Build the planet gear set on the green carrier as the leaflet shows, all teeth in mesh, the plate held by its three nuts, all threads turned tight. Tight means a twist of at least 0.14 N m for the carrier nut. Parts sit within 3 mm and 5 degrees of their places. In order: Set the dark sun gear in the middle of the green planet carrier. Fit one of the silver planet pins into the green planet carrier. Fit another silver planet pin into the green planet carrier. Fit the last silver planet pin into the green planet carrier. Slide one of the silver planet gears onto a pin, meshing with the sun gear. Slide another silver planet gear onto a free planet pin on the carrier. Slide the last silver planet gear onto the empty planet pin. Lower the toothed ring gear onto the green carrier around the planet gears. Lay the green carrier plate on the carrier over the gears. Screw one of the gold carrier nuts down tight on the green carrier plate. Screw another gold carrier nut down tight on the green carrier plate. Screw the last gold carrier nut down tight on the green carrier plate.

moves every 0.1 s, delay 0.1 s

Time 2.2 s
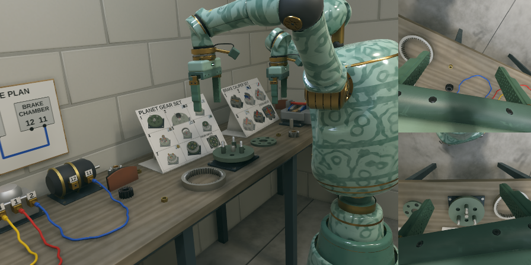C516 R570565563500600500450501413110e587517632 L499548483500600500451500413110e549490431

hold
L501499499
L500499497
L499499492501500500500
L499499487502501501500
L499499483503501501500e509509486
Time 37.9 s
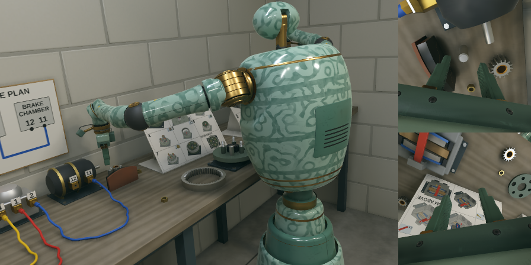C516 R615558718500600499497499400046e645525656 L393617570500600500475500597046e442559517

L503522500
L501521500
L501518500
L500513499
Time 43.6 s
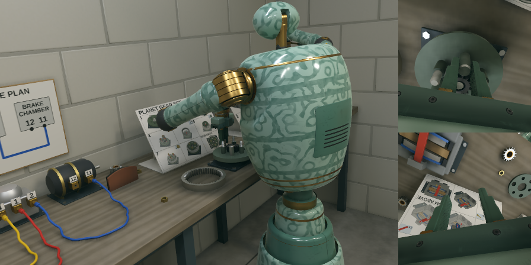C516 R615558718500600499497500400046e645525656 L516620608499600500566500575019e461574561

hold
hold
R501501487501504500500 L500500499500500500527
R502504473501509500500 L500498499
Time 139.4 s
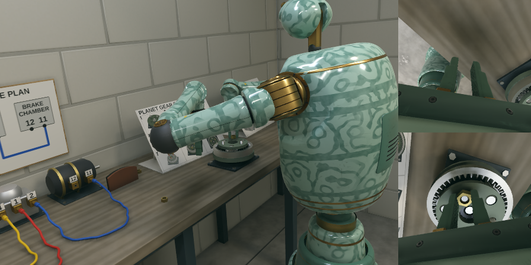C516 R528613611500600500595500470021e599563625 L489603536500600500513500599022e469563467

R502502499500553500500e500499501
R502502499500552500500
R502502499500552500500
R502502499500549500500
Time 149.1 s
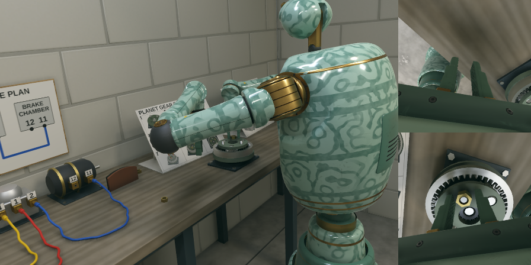C516 R528614610500600500599500488033e599557626 L489603536500600500513500599022e469563467

R500499500500446500500
R501499500500446500500
R501499500500447499500
R500499500500447499500
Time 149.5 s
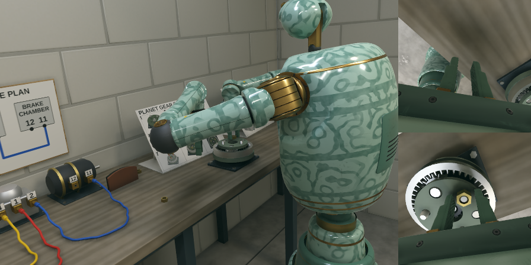C516 R528614610500600501577500563033e598552627 L489603536500600500513500599022e469563467

R499499500500446500500
R500500500500447500500e499494500
R501499500500447500500
R501499499500446499500
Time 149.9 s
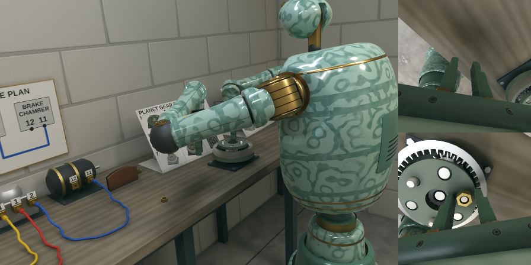C516 R528614610500600501508499600033e598548627 L489603536500600500513500599022e469563467

R500499500500446499500
R500500500499447500500
R500499500499446500500
R501499500500446499500
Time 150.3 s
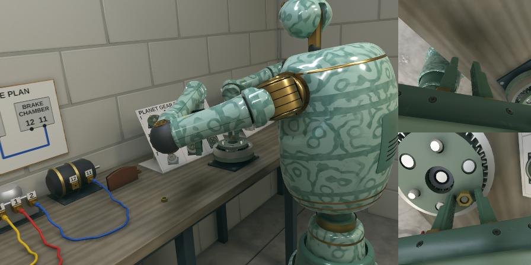C516 R528614610500600500434500575033e597544627 L489603536500600500513500599022e469563467

R500499499500447499500
R500500499500446499500
R500499500500446500500
R500499500500450500500
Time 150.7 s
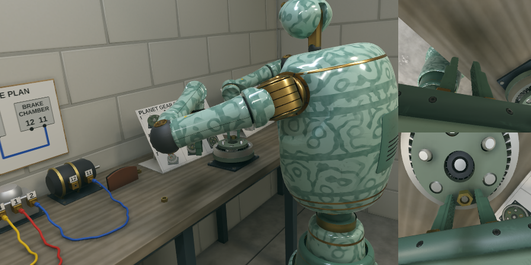C516 R528614610500600500400500504033e596540626 L489603536500600500513500599022e469563467

R501499500500469500500
R500499499500488500500
R501500500
hold
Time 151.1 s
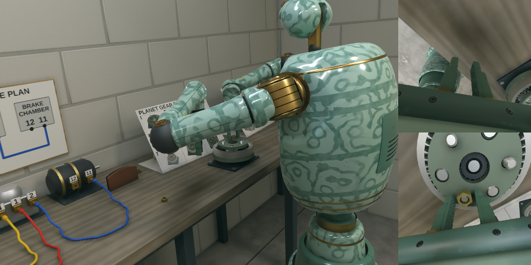C516 R528614610499600500406500466033e596538626 L489603536500600500513500599022e469563467

hold
hold
R500499499500501500466
hold
hold
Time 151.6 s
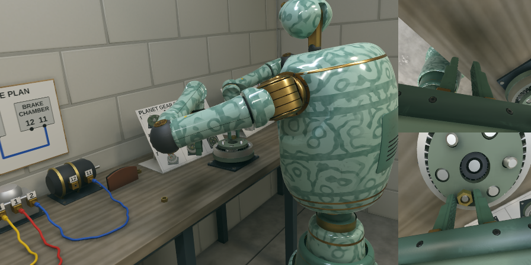C516 R528614610499600500406500467021e596538626 L489603536500600500513500599022e469563467

hold
R501500500500512500500
R501500500500533500500
R501500500500548500500
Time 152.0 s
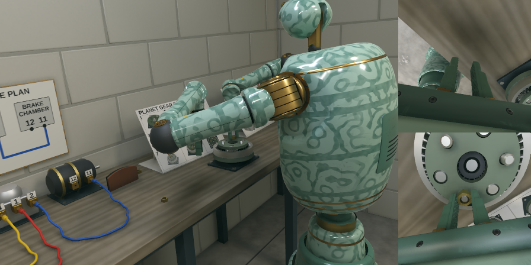C516 R528614610500600500402500480022e596538626 L489603535500600500513500599022e469563467

R501500500500553500500
R501500500500554501500
R501500500500554501500
R501500500500554501500
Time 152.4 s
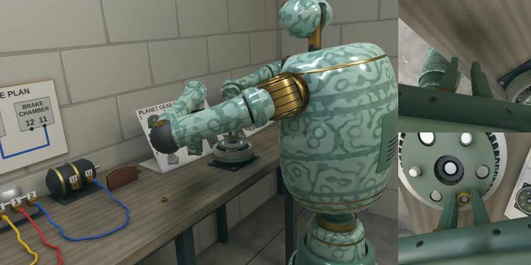C516 R528614610500600500417500555022e596541627 L488603535500600500513500599022e469563467

R501500500500554501500
R501500500500554501500
R501500500501554501500e503513501
R501500500501554501500
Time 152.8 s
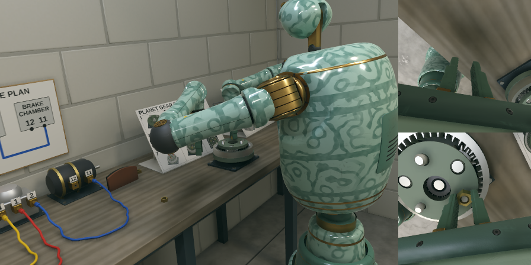C516 R528614610500600500483500599022e597545627 L488603535500600500513500599022e469563467

R501500500500554501500
R501500500500553501500
R501500500501553500500
R501500500501554500500
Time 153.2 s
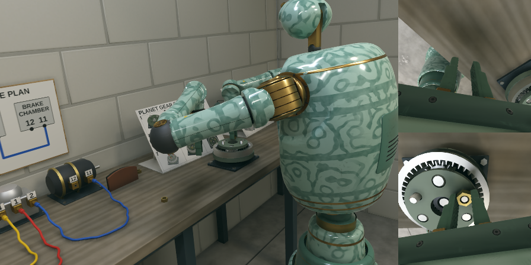C516 R528614610500600500559500581022e598550627 L488603535500600500513500599022e469563467

R501501500500554500500
R501501500500554500500
R501501500501553500500
R502501500501554500500
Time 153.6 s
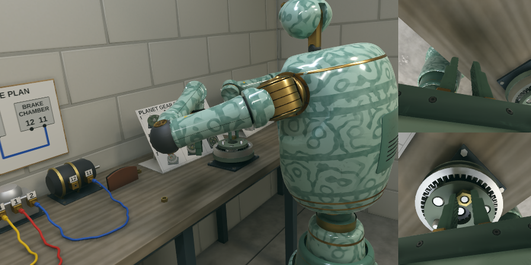C516 R528614610500600500599500513022e598555627 L488603535500600500513500599022e469563467

R502501500501554500500
R502501499500554500500
R502501499500554500500
R502501499500554500500
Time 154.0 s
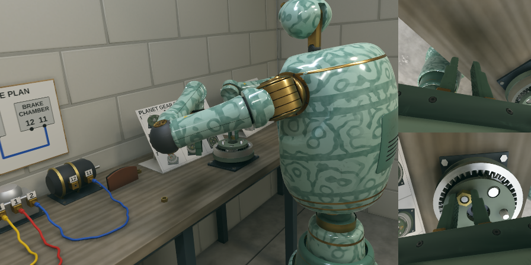C516 R528614610500600500578500437022e598559626 L488603535500600500513500599022e469563467

R502501499500554500500
R502501499501554500500
R502501499501553500500
R502501499500541500500
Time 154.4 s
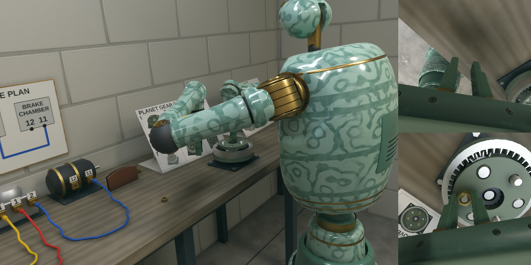C516 R528614610500600500509500400022e598565624 L488603536500600500513500599022e469563467

R502501499500520500500
hold
R502501499500500500500
hold
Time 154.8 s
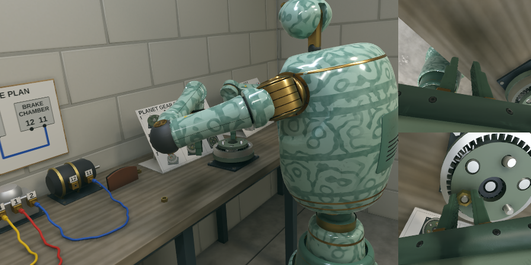C516 R528614611500600500480500402022e598568623 L488603536500600500513500599022e469563467

R502501499500499500512
hold
hold
hold
R500499499500488500500
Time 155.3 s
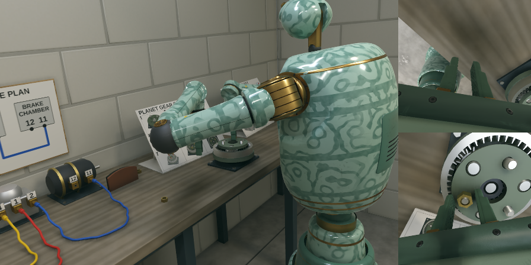C516 R528614610500600500481500402034e599568623 L489603536500600500513500599022e469563468

R501499499500467500500
R501499500500451500500
R500499500500446500500
R500499500500446500500
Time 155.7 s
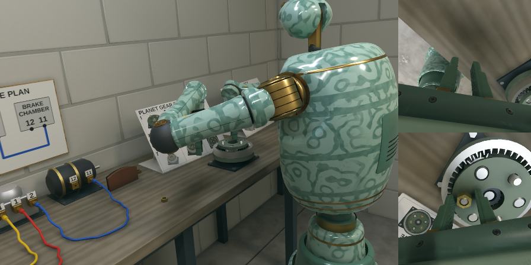C516 R529614610500600500523500403034e599565624 L489603536500600500513500599022e469563467

R500499500499447499500
R500499500499447499500
R500499500500447500500
R501499500500447500500
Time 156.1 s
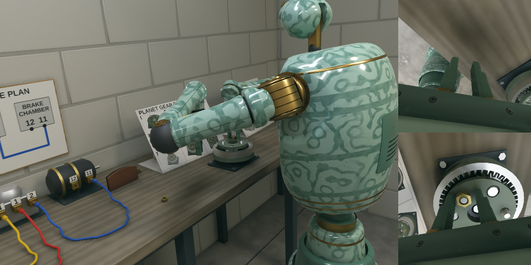C516 R528614610501600500586499449034e598559626 L489603536500600500513500599022e469563467

R500499500500446500500
R500499500500446500500e499492501
R500500500500446500500
R500499500500446500500
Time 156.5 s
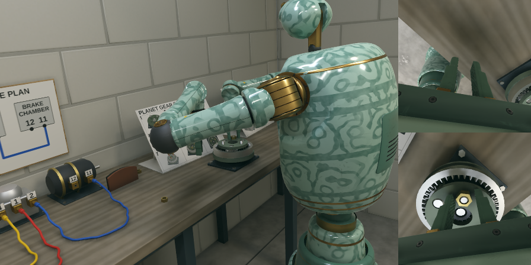C516 R528614610500600501596500526034e598554627 L489603536500600500513500599022e469563467

R501499500500447499500
R500499499500446499500
R500499499500446500500
R500499500500447500500
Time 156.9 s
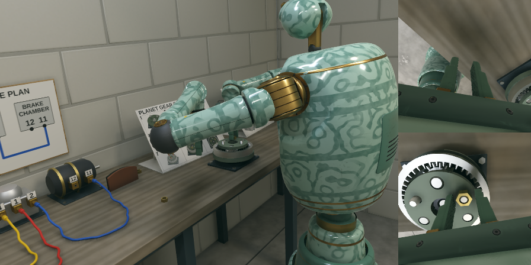C516 R528614610500600501556499583034e598549627 L489603536500600500513500599022e469563467

R500499500500447499500
R500500500500447499500
R500499500499446500500
R501499500499446500500
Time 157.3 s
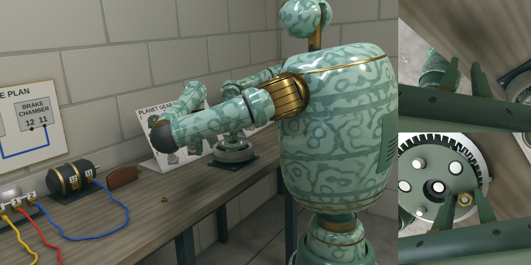C516 R528614610500600501469499595034e597545627 L489603536500600500513500599022e469563467

R501499500500447499500
R500499500500446499500
R500499500500446499500
R501500499500446500500
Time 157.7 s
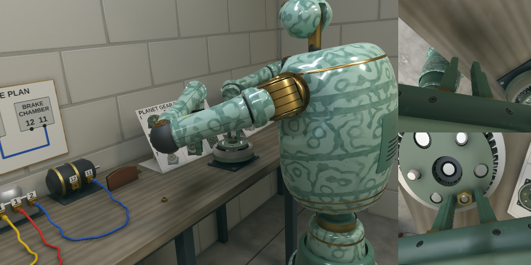C516 R528614610500600500410500544034e596541627 L489603536500600500513500599022e469563467

R500500499500446500500
R500499500500458499500
R500499500500480499500
R501500500500495500500
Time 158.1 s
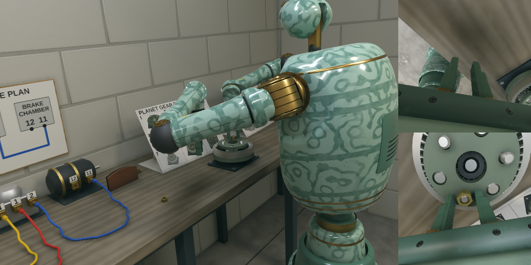C516 R528614610500600500404500472034e595538626 L489603536500600500513500599022e469563467

hold
hold
R500499499500501500466
hold
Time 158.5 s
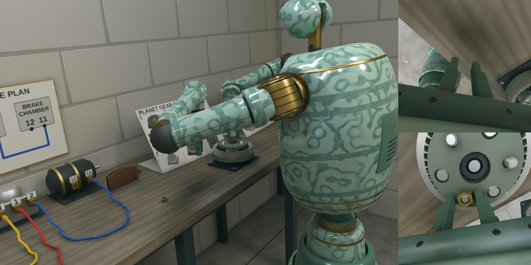C516 R528614610500600500406500467034e596538626 L489603536500600500513500599022e469563467

hold
hold
R501499500500511500500
R501499500500532500500
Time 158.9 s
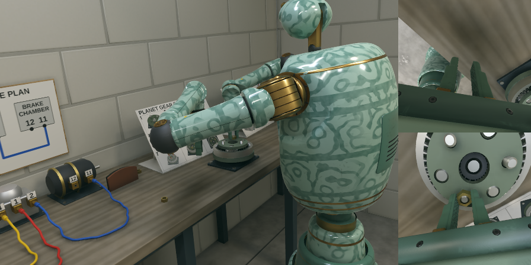C516 R528614610500600500405500470021e595538626 L489603536500600500513500599022e469563467

R501499500500546501500
R501500500500550501500
R501500500500551501500
R501500500500552501500
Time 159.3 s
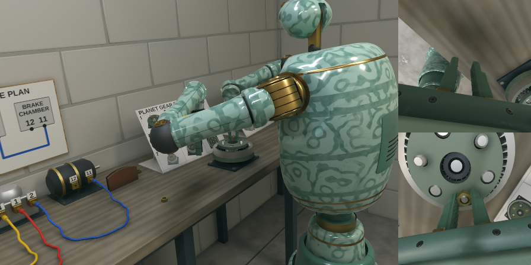C516 R528614610500600500406500535022e596540626 L488603535500600500513500599022e469563467

R501500500500551501500
R501500500500551501500
R501500500501552501500e503512501
R501500500501552501500
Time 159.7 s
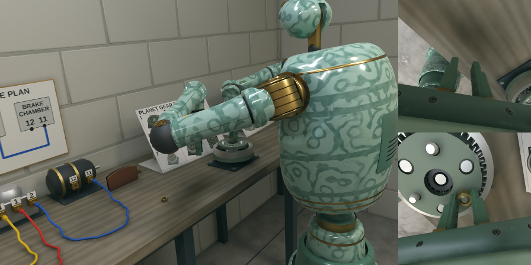C516 R528614610500600500457500590022e597544627 L488603535500600500513500599022e469563467

R501500500500551501500
R501500500500552501500
R501500500500551500500
R501500500501552500500
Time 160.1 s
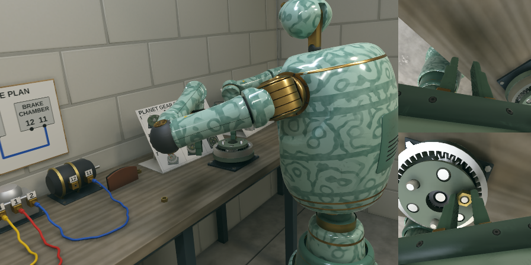C516 R528614610500600500533500595022e598548627 L488603535500600500513500599022e469563467

R501500500501551500500
R501500500501551500500
R501500500501551501500
R501500500501551501500
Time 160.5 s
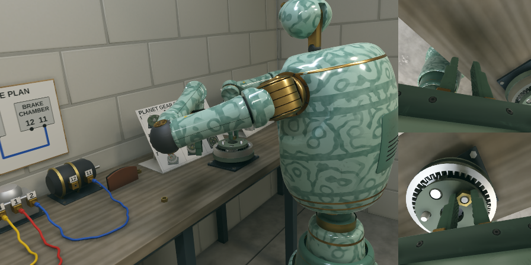C516 R528614610500600500589499546022e598552627 L488603535500600500513500599022e469563467

R501500500500552500500
R502500500500551500500
R502501499500551500500
R502501499500552500500
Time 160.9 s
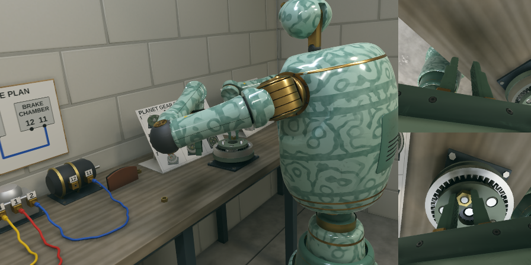C516 R528614610500600500596500471021e598557626 L488603535500600500513500599022e469563467

R502501499500540500500
R502501499500520500500
hold
hold
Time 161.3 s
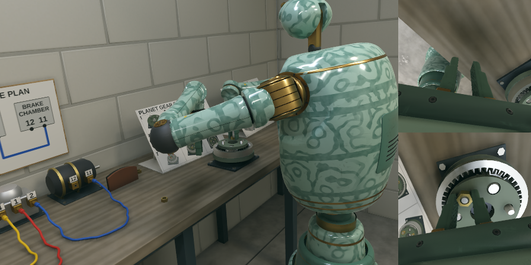C516 R528614610500600501573500432024e599561625 L488603536500600500513500599022e469563467

R502500499500500500522 L489505493500495500524
R502499499 L475510486500490500500
R501494499 L464515480500485500500e504510473
R500487499 L458518476500482500500
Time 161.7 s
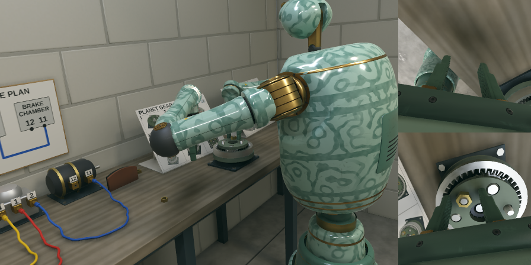C516 R529614610500600501573500431045e599561626 L481606532500600500503500600046e469564463

R503483502499502499500 L455521475500481500500
R506481504499503500500 L455521475500480501500
R507483505500503500500 L459523477500480501500
R507485506500503500500 L465526480500481501500
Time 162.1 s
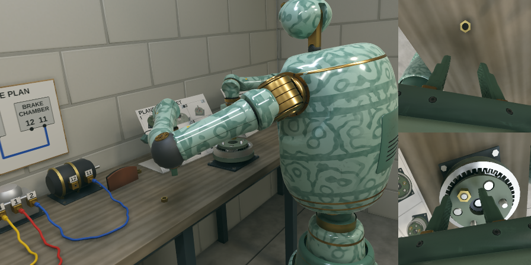C516 R530607611500600500571500429045e600557627 L462615522501600500474500596046e472568451

R505492504 L477526487500485501500
L488522494500489501500
L497512499500494501500
L500504499
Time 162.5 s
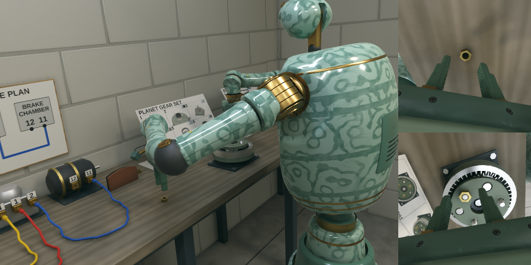C516 R532604613500600500569500428045e602555628 L453625517500600500455500589046e474571448

hold
hold
L501509502
L502518504
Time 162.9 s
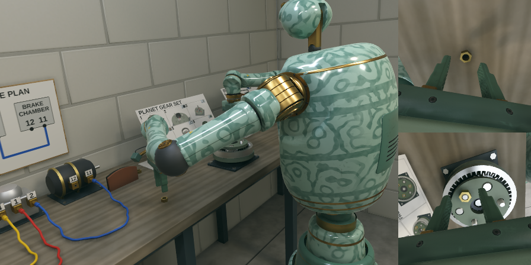C516 R532604613500600500569500428045e602555628 L453626517499600500454500589046e474572447

L502521504501501499500
L502519502
L501516500
L501513500500500501500
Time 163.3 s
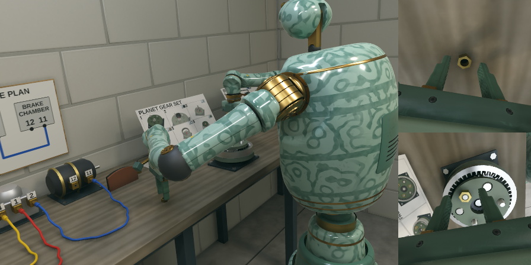C516 R532604613500600500569500428045e602555628 L454635518501600500455500589046e475576449

L501507500
hold
hold
L500499500
L500499500500500500460
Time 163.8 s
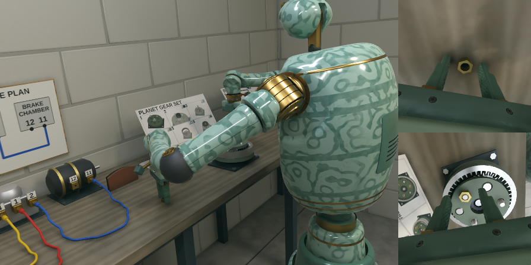C516 R532604613500600500569500428045e602555628 L454638518500600500455500589046e476578449

L500500500500500500460
L500500500500500500464
hold
L501498500
L501492500
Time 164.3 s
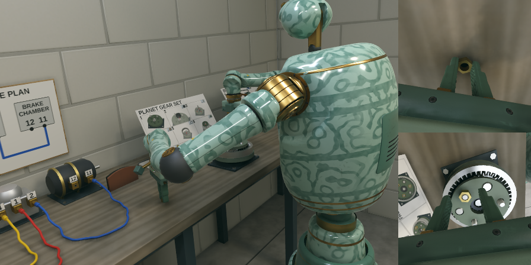C516 R532604613500600500569500428045e602555628 L454638518500600500455500589021e476578449

L502484501500499500500
L513482507500494500500
L526483515500488499500
L536483521500484499500
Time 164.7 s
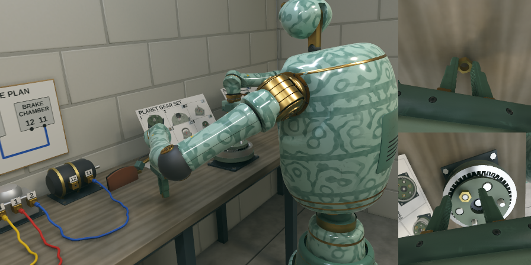C516 R532604613500600500569500428045e602555628 L456633519500600500451500587021e475575449

L540482523500483499500
L541483523500482499500
L542484524500481499500
L543483525500481499500
